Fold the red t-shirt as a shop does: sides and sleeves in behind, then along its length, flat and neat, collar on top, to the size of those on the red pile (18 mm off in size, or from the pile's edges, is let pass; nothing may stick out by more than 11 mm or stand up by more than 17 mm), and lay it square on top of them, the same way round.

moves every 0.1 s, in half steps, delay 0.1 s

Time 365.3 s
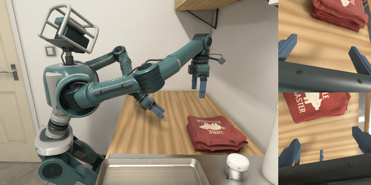C518 R565559441501600500497500400110e509530397 L533597470576560475485479403110e471526544

hold
hold
R504504500500502500500
R507506498500506500500
R510510497500510500500
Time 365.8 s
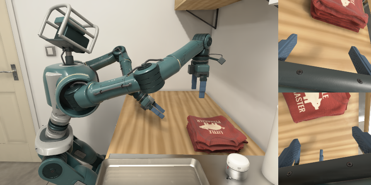C518 R565559441500600500496500400110e509530397 L533597470576560475485479403110e471526544

R510510497500512500500
R512512496500512500500
R513514494500512500500
R513516494500514500500
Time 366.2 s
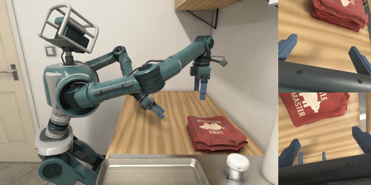C518 R567561440500600500488500401110e510531398 L533597470576560475485479403110e471526544

R515516495500516500500
R517516496500518500500
R517518496500520500500
R517520494500520500500
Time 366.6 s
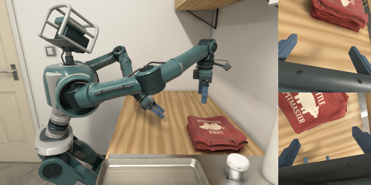C518 R570565439500600499477500403110e510532399 L533597470576560475485479403110e471526544

R517520494500520500500
R517520494502522501500
R517522494500524500500
R520524493500526500500
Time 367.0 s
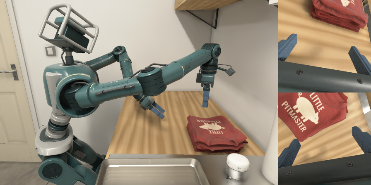C518 R574569437500600500462500408110e511534400 L533597470576560475485479403110e471526544

R520524493500526500500
R520524493500526500500
R517524494500526500500
R517524496500528500500
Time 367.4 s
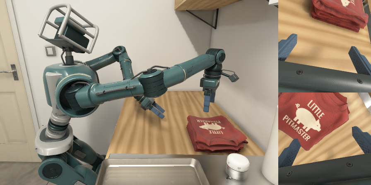C518 R578574435500600500445500417110e513536402 L533597470576560475485479403110e471526544

R517524494501528498500
R517524494501528498500
R517524494500528500500
R517524496502530501500
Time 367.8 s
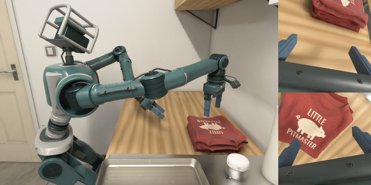C518 R581579434500600500429500430110e514538404 L533597470576560475485479403110e471526544

R515526495502530501500
R513526494500530500500
R512524496500530500500
R512522496500530500500
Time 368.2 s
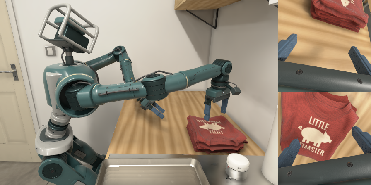C518 R585585433500600500415500447110e515541407 L533597470576560475485479403110e471526544

R510522495500528500500
R510522497500528500500
R507522498500528500500
R507522498500528500500
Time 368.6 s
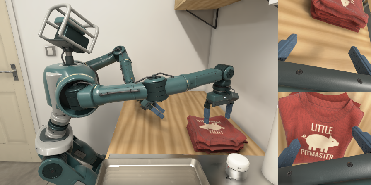C518 R587589432500600500406500466110e516543409 L533597470576560475485479403110e471526544

R505522498500528500500
R503520499500526500500
R503520499500526500500
R503518499500524500500
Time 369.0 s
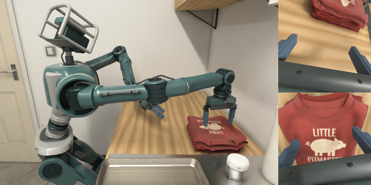C518 R588594432500600500401500486110e516545409 L533597470576560475485479403110e471526544

R503518499500522500500
R500516500
R500516500500504500500
R500514500
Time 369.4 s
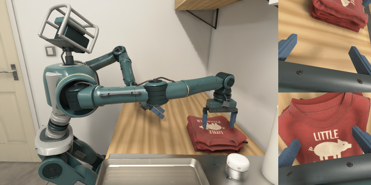C518 R588598432500600500400500501110e516547409 L533597470576560475485479403110e471526544

R500514500
R500512500
R500510500
R500510500
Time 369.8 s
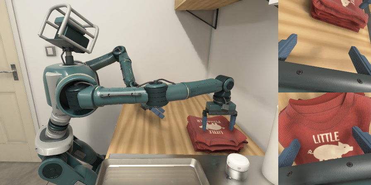C518 R588601432500600500400500501110e516548409 L533597470576560475485479403110e471526544

R500510500
R500508500
R500506500
R500506500
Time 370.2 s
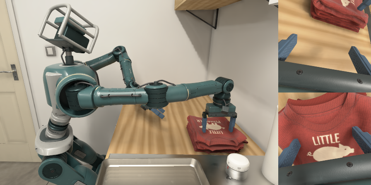C518 R588603432500600500400500501110e516549409 L533597470576560475485479403110e471526544

R500506500
hold
hold
hold
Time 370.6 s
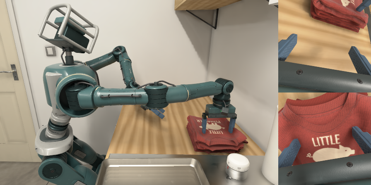C518 R588604432500600500400500501110e516550409 L533597470576560475485479403110e471526544

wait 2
R500502500
R500504500
R500506500
R500506500
R500506500
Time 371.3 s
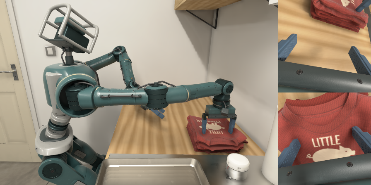C518 R588605432500600500400500501110e516550409 L533597470576560475485479403110e471526544

R500506500
R500506500
R500506500
R500506500
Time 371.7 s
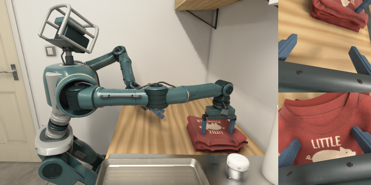C518 R588606432500600500400500501110e516551409 L533597470576560475485479403110e471526544

hold
R500502500
R500502500502502501500
hold
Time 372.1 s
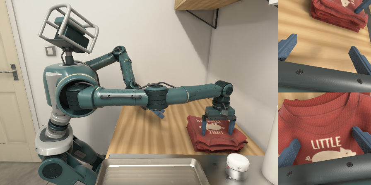C518 R588607432500600500400500501110e516551409 L533597470576560475485479403110e471526544

R498500499500502500500
hold
R498500499
R497502501500502500500
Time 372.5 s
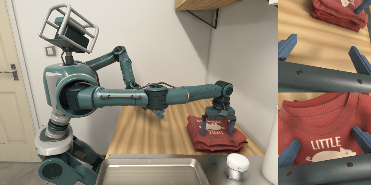C518 R588607431500600500400500503110e516551408 L533597470576560475485479403110e471526544

R496502500
R496500500
R496500499
R496500499500502500500
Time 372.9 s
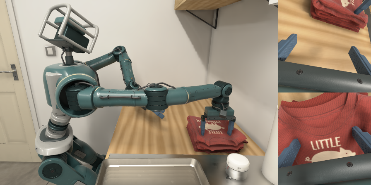C518 R587607432500600500400500504110e516551407 L533597470576560475485479403110e471526544

hold
R497500501
hold
R497500501
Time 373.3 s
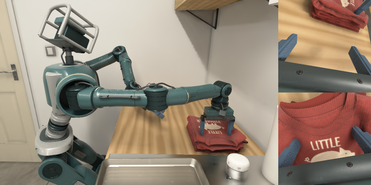C518 R586607432500600500400500505110e516551406 L533597470576560475485479403110e471526544

hold
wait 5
R498502499500502500500
hold
hold
